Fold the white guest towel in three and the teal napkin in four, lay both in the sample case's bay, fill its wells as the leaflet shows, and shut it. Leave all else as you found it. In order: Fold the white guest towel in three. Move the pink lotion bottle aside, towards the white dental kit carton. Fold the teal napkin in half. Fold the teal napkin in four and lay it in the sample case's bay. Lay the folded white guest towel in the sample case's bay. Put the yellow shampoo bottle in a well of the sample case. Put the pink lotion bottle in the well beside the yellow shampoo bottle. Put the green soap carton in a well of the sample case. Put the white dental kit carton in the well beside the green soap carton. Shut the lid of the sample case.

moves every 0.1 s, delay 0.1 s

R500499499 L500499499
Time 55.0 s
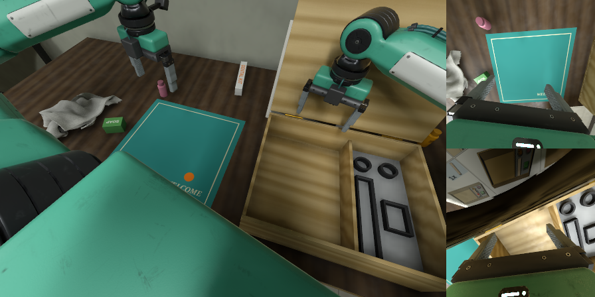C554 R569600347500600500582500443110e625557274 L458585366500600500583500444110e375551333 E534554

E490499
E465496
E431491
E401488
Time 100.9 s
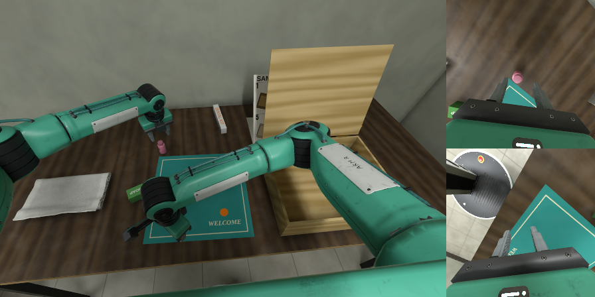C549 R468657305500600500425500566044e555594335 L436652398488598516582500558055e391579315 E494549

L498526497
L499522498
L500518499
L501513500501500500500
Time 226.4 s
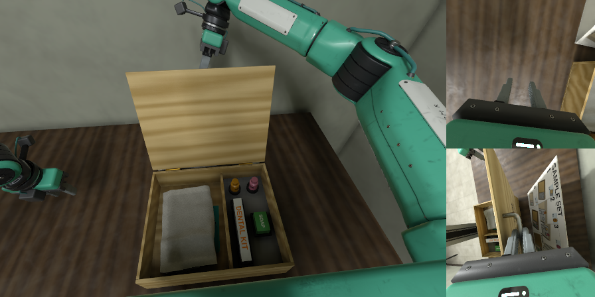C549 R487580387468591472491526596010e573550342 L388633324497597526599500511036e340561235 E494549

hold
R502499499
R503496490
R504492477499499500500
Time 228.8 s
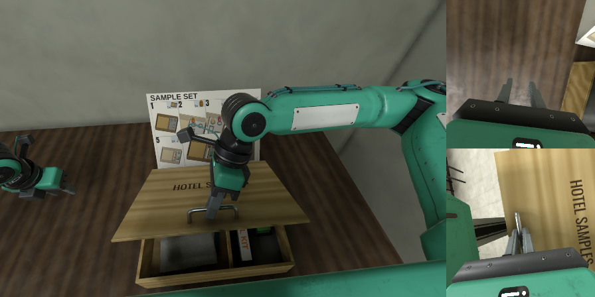C549 R495607296469586458492541591010e604566334 L388632324497597526599500511036e340561235 E494549

R505543477
R504543481498499500500
R504539485497499499500
R503532489
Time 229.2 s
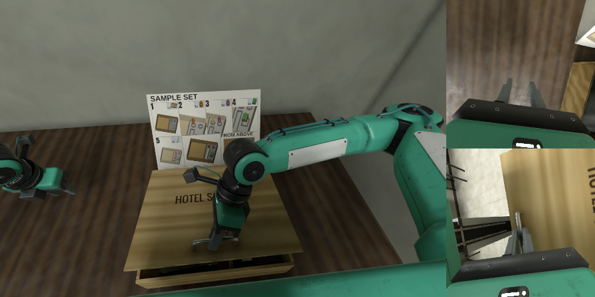C549 R496628286469584455492545589010e603582332 L388633324497597526599500511036e340561236 E494549

R503524493
R502518495499499500500
R502515497
R502514497499500500500e500505498
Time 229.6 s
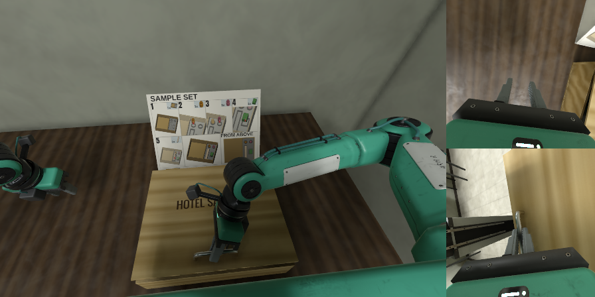C549 R497637284470583454491546588010e603587330 L388633324497597526599500511036e340561235 E494549

R502513497
R502510498
R502505498
hold
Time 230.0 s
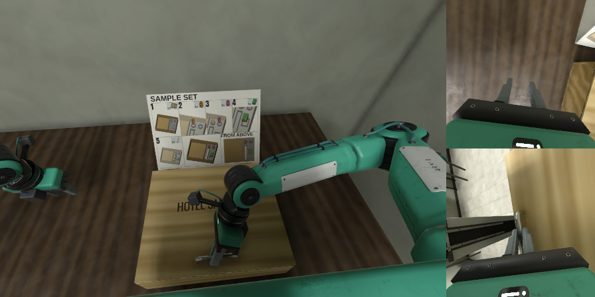C549 R497642283470583453492546588010e604589329 L388633324497597525599500511036e340561235 E494549

hold
R502500499499499500520
hold
R501499500500500499500
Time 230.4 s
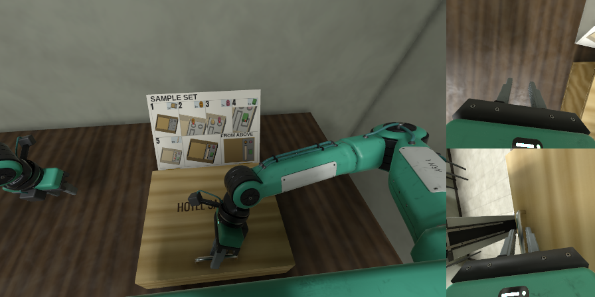C549 R497642283470583453491547588030e604589329 L388633324497597526599500511036e340561235 E494549

hold
R501498500
R504491504
R507483509
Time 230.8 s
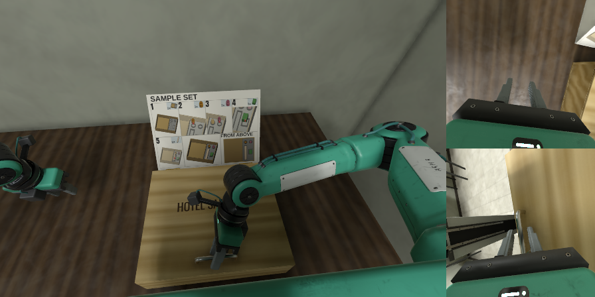C549 R497641283471583453492547588030e603589330 L388633324497597526599500511036e340561235 E494549

R511476513
R515473516500500500508
R525473518
R535475520500500500513
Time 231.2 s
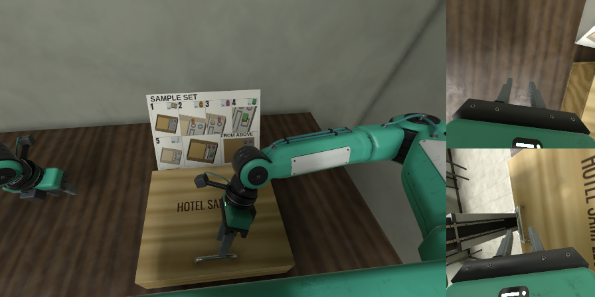C549 R502631290471583453492547588038e609583329 L388633324497597526599500511036e340561235 E494549

R542479521
R546482522500500500509
R548482522e544482468
R546483521500500500504e539481468
